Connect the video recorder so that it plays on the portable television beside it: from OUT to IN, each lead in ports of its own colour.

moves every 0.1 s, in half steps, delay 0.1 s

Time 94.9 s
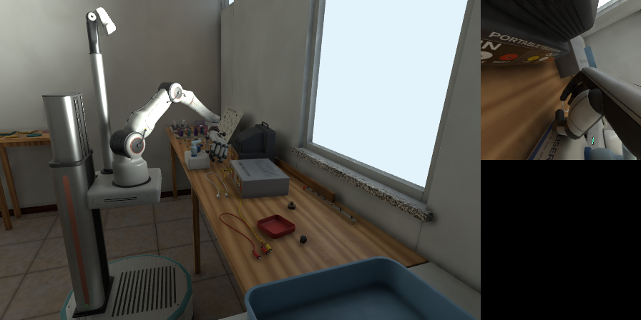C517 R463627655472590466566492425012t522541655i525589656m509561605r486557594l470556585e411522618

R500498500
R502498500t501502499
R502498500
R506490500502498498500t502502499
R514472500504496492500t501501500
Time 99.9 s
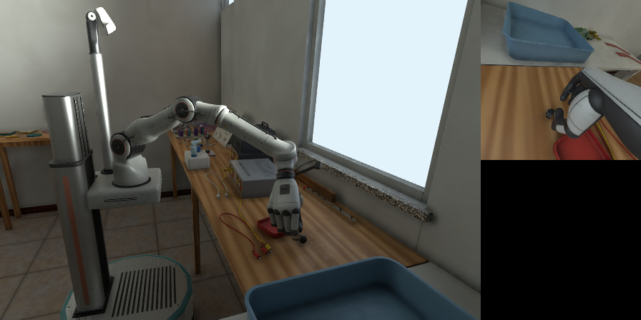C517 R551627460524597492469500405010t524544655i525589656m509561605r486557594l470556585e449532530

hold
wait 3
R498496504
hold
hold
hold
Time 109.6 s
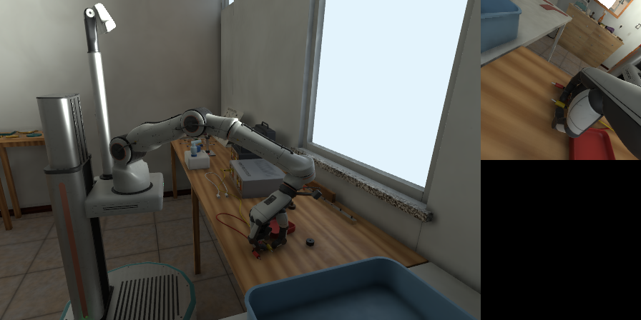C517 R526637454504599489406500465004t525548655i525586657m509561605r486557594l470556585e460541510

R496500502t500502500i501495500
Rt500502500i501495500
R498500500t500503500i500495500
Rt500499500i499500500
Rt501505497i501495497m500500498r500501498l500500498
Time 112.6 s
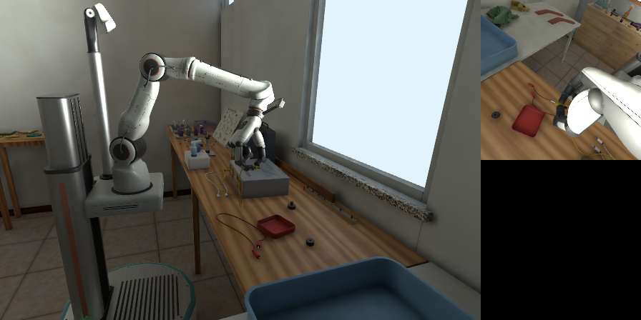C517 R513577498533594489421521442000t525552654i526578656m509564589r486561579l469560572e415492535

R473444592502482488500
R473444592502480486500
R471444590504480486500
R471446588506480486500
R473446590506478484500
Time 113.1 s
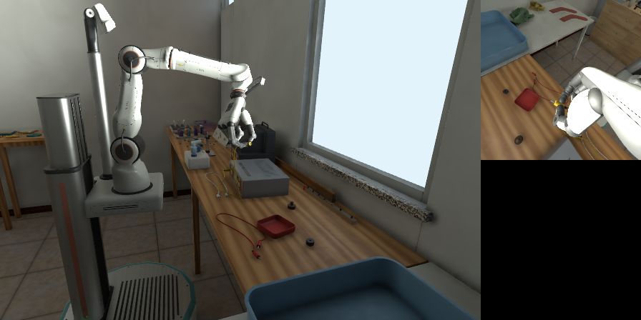C517 R506562523546589497436531430000t525552654i526578656m509564589r486561579l469560572e393486539

R473446592506476484500
R475448590508478484500
R475448590508478484500
R475450588508476484500
R475452590510476484500
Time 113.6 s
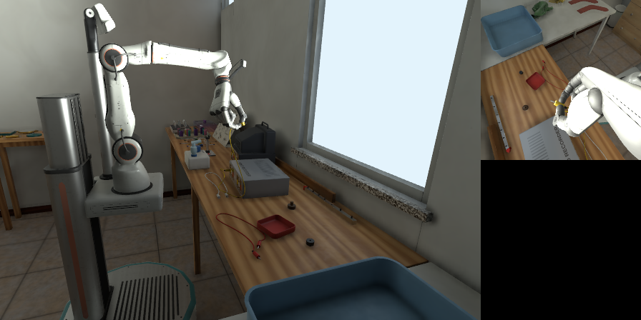C517 R500548549559580512458543420000t525552654i526578656m509564589r486561579l469560572e376486535

R475452592512476486500
R477454594512476486500
R479458596512474488500
R479464594510476490500
R479466598510476490500
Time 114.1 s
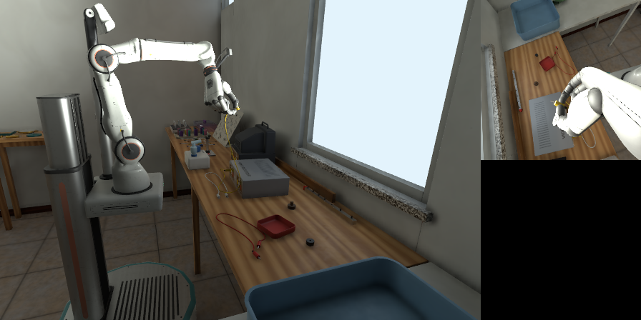C517 R494536576563571532482554418000t525552654i526578656m509564589r486561579l469560572e370487529

R481468600512476492500
R481470600512476494500
R483474600510476494500
R483476602510478494500
R483476602510480494500
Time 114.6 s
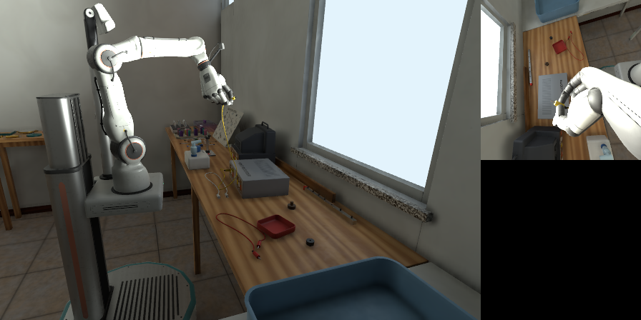C517 R489528605560563549502561420000t525552654i526578656m509564589r486561579l469560572e374487529

R483476602510480496500
R483478604510480496500
R483480602510482496500
R483482606512482496500
R483484606510482498500
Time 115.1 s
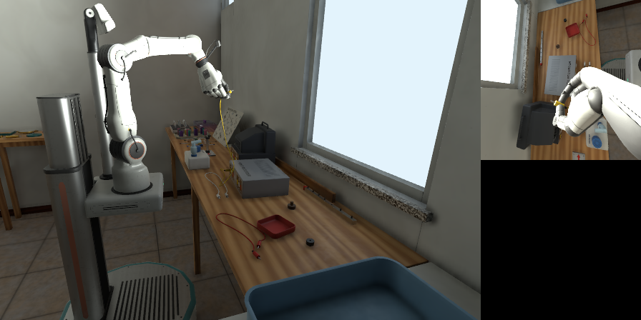C517 R483522634553557563516566427000t525552654i526578656m509564589r486561579l469560572e382486536

R483490604510484498500
R483496606508484498500
R485508604508486500500
R485518604506486502500
R485530600504488502500
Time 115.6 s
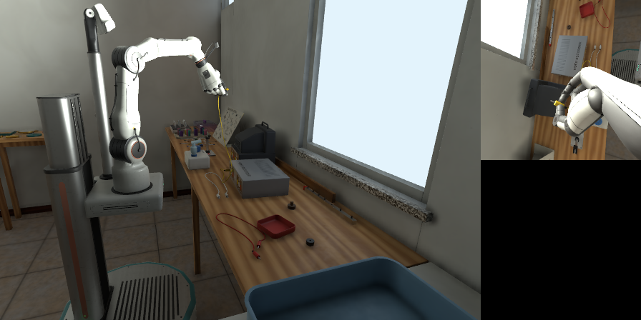C517 R478522663545553572525570433000t525552654i526578656m509564589r486561579l469560572e390487551

R487542596504490502500
R487554592502490502500
R487562586500490504500
R489576578498492504500
R491584566496494504500
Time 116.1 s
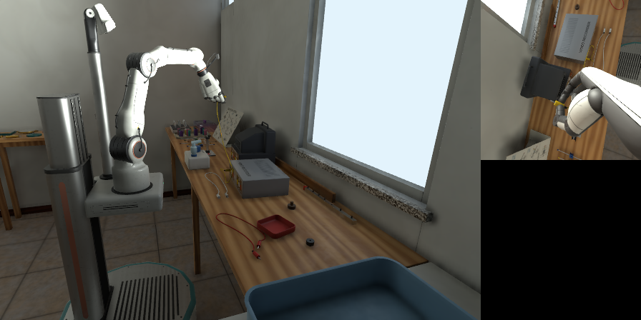C517 R474537688537555575528570434000t525552654i526578656m509564589r486561579l469560572e396492568

R493594554494496506500
R493598546494498506500
R494604534492498506500
R494608526490498506500
R496610518490500508500
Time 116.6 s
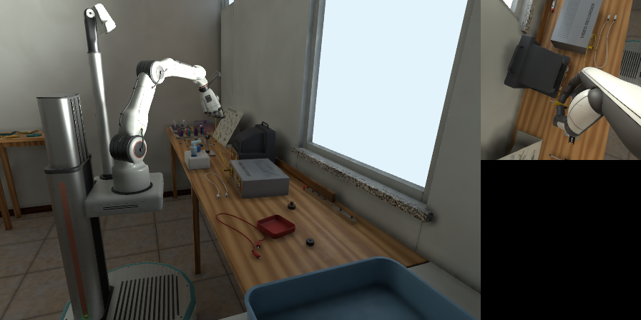C517 R471564700533563571525566430000t525552654i526578656m509564589r486561579l469560572e400500582

R496610512490500508500
R496610508490500508500
R494606506492500506500
R492608504490502506500
R490604502490502506500
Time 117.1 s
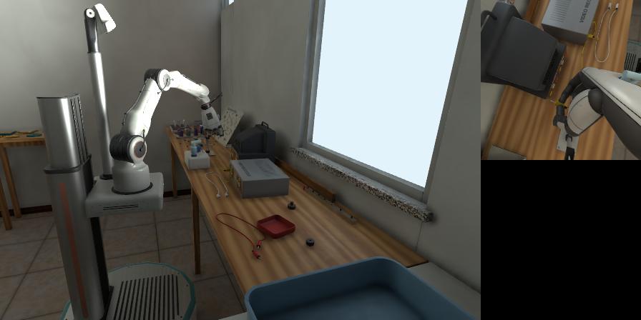C517 R470595703529571564520561423000t525552654i526578656m509564589r486561579l469560572e404509593

R492594502492500506500
R492582498494500506500
R494558496496500504500
R494536496496500502500
R496518496498500502500
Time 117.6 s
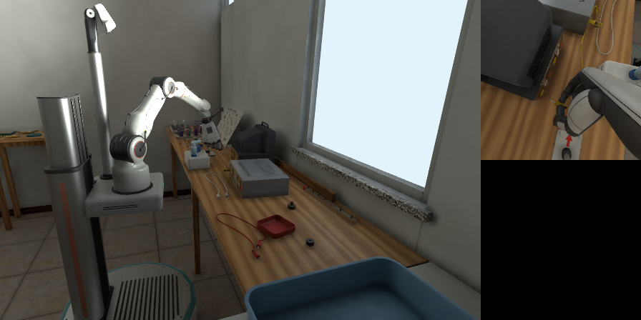C517 R468615703526576560517557420000t525552654i526578656m509564589r486561579l469560572e406516600

R498508498
hold
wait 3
R498496496
R498496494
hold
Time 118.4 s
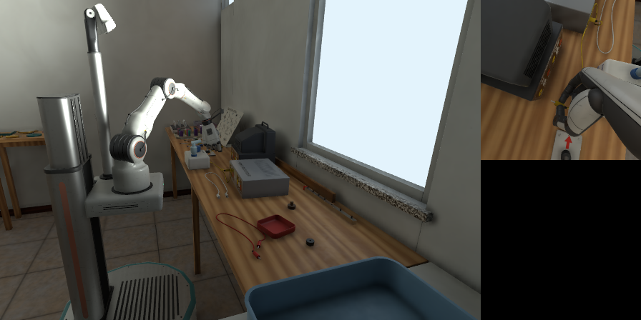C517 R468616703526576560517557420000t525552654i526578656m509564589r486561579l469560572e406516600

hold
R500498498
hold
R502502498500500502500
R508510496498498512500
R516522496496494520500
R526532496496492528500
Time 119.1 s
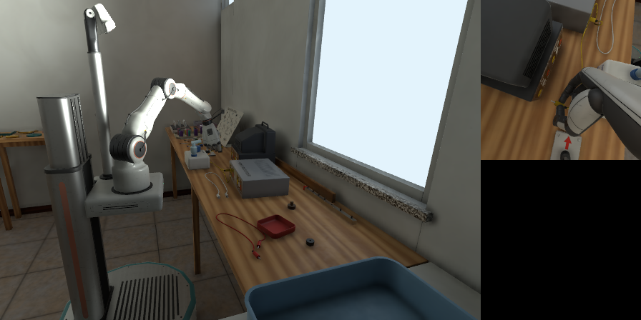C517 R469618703521578559515557419000t525552654i526578656m509564589r486561579l469560572e410519601

R528536496496490530500
R532530496498492524500
R530522498500494516500
R526510500500498508500
R520502502
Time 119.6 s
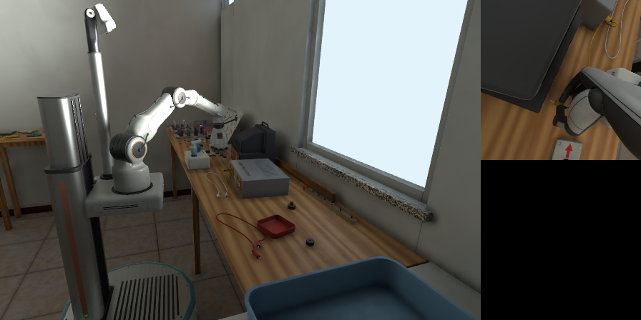C517 R476627702500582557508557418000t525552654i526578656m509564589r486561579l469560572e420530604

R514498502
R508498500
R506496500
R504498500
R504498498
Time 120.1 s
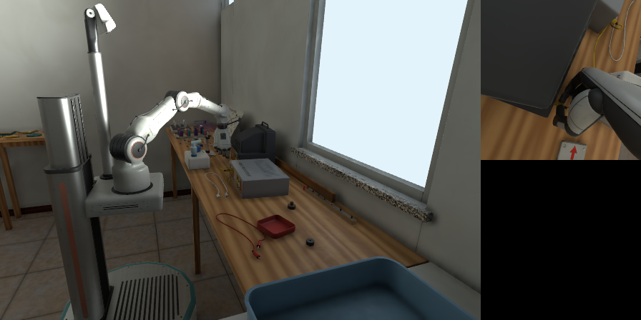C517 R479627703500582557508557418000t524552654i526578656m509564589r486561579l469560572e422532605

R504498498t503513495i503486492
Rt504514494i503485491
Rt503513495i502486492m500500499
Rt504515494i503485491
Ri503485491
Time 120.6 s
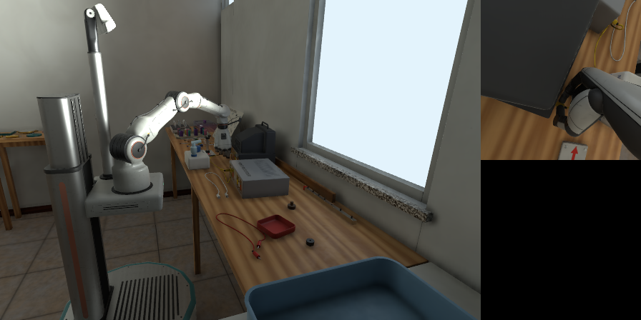C517 R479627703500582557508557418000t524552654i526578656m509564589r486561579l469560572e422532605

Ri501484490
R504494502i498484490
R504498498t504513494i503486492
Rt504515493i503485491
R502498498
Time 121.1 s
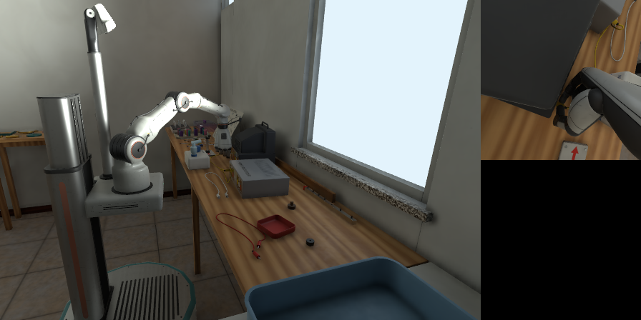C517 R480627703500582557508557418000t524553654i527578656m509564588r486561579l469560572e422533605

Rm500500501
hold
R502500498t505519491i504481488
R506500498500506498500t506523488i505478485
R510498500502512498500i505477485
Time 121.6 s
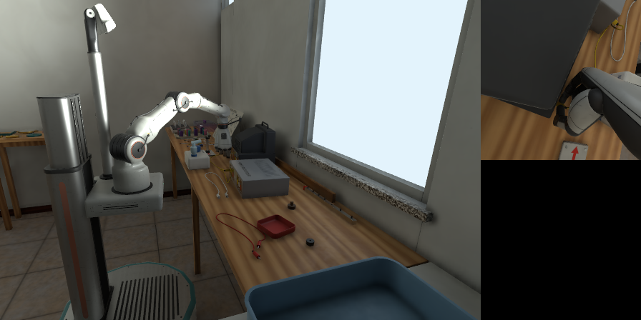C517 R480627703501582557508557418000t524553654i526578656m509564589r486561579l469560572e422533605

R512498502502514496500
R512498500502512496500
R516498500502512496500
R518498502500514498500
R522498502500514496500t505523488i505477486
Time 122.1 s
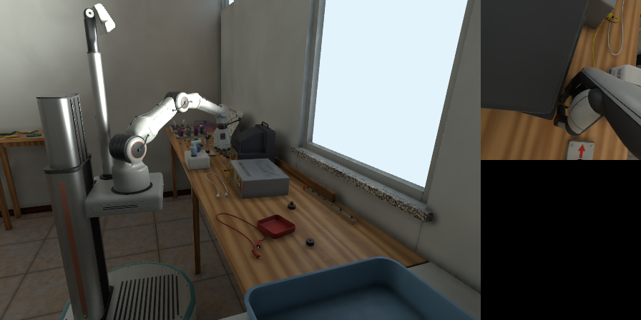C517 R481627704511581558499558419000t522553654i526578656m509564589r486561579l469560572e421534606

R524498502502512496500
hold
hold
hold
R514498498500494496500t509520489i505479487
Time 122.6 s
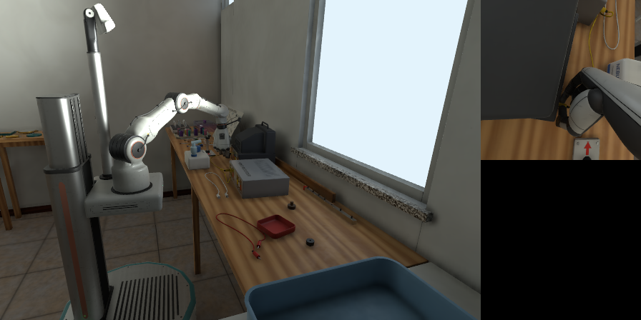C517 R482627704516581557494558419000t518554653i526579656m509564589r486561579l469560572e421534607

R510498496498486490500t508516492i504482490m500500499
R508496496498484490500t508512494i503486492
R504496494498486490500t507510495i502488494
R504496496t506509496i502490495
R504496498500496498500t506508496i502491495
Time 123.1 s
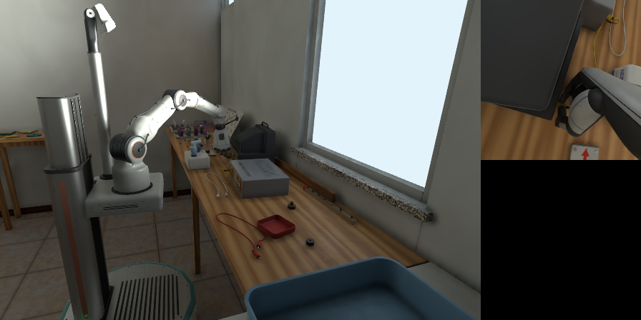C517 R482627703516580557507557418000t520553654i526578657m509564588r486561579l469560572e419530605

R506496498t505508497i502492496m500500501
Rt504507497
Rt504509496i501490495r500500501l501499501
R508496500500504502500t505517492i503483490m500500502r500500502l501499502
R510496500500508506500t506523488i505478486l501499501
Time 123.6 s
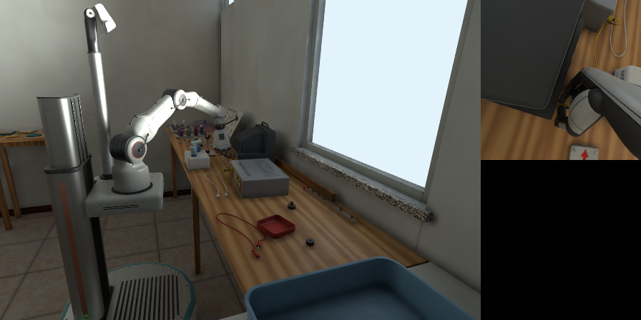C517 R482627703516581557507557418000t521553654i526578657m509564589r486561580l469559573e419530606

R514498500502510506500t506523487m500500501r499500500
R516498500502510506500t507524487i505477485m500500499r499500499l500500499
R516498500502510506500
R518498500504508506500r500501499
hold
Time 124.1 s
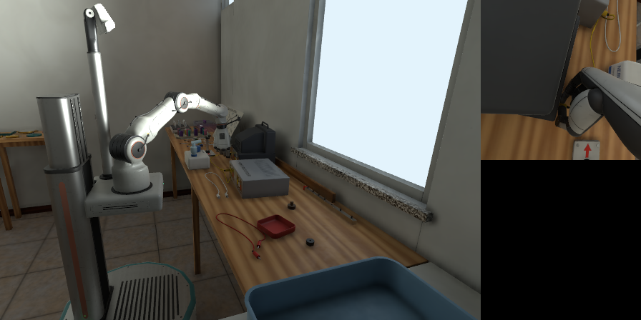C517 R483626704516581557496558419000t519554653i526579657m509564590r485561580l469559573e421534606

R516498498502502502500
hold
R516498498500500500500
hold
hold
R516498498500498498500
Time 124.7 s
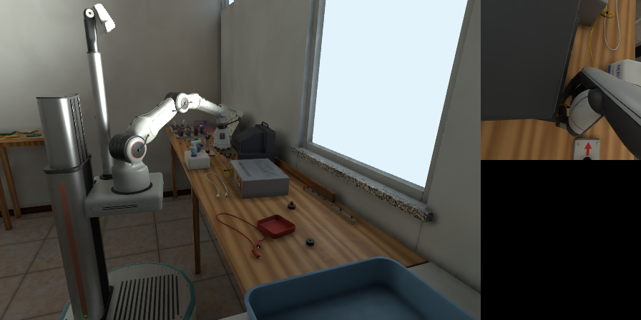C517 R483626704516581557495558419000t519554654i526579657m509564589r486561580l469559572e421534606

R518496498500494496500
R514498498498492496500
R512496498498492494500
hold
hold
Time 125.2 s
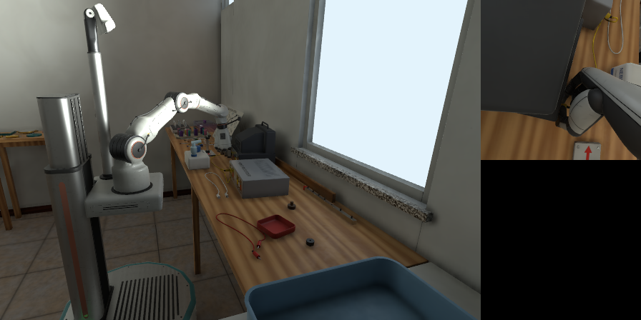C517 R484626704516581557501557418000t519554654i526579657m509564589r486561580l469559572e421533606

R508496498500496498500t508521488i505478486r500500499
R504496496500494496500t508517491i504481489m500501499
R500496496500494496500t507514494i503485492
R496496494500494496500t506512494i503487493
R492496494500494496500t505511495i502488494
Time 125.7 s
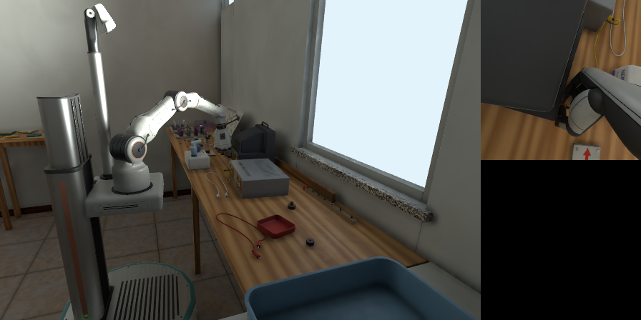C517 R484626704516580557507557418000t521553654i526578657m509565589r486561579l469559572e419531606

R490498494498496496500t504510495i502490494
Rt503509496i501491495
R492498496500498500500
Rt502509496
R494496496500500500500i501492496
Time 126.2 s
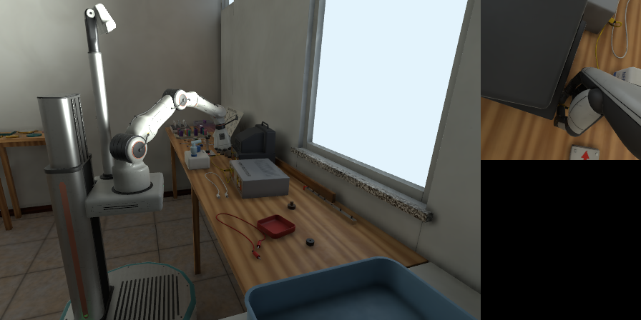C517 R483626703516580557510556418000t523552655i526578657m509565589r486561579l469559572e419530605

Rt501508496
R492498496t501506497i501494497
Rt500502499i500498499
R490498496t500499500i500501500
R490498496t500499500
R490496496t500498500i500502500
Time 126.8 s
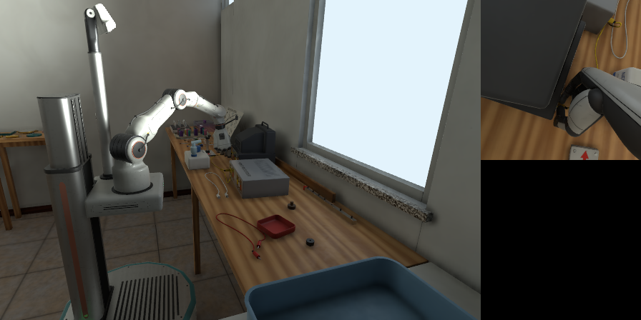C517 R482626703516581557510556418000t523551655i526579657m509565589r486561579l469559572e418529605

R488484484498502502500t500497500i500502500
R486470468t500494500i499507499m500499503r500499502l500499502
R485458440496506502500t501494500i499509499m500498509
R483458414492512506500t501496500m500497510r500497508l501498507
R487464402490516508500t501499500m500499510r500498506l501499505
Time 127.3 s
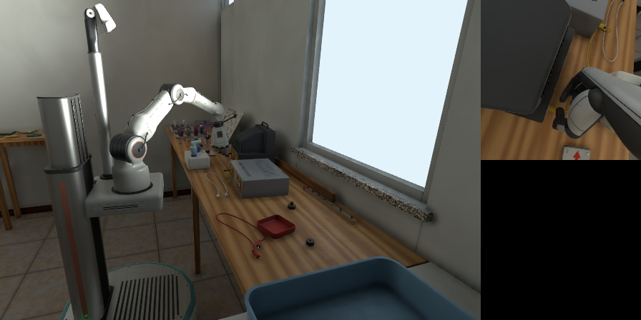C517 R479620694516582555506555416009t523545655i525588656m509563595r486560582l468558574e415518597

R491472400488518508500m500500507l502497505
R493478396488518508500m500500503r500500503l501498504
R491480394488520508500m500500503l501498504
R493484394488522506500r500500503l501500503
R493486396488522506500r500500503
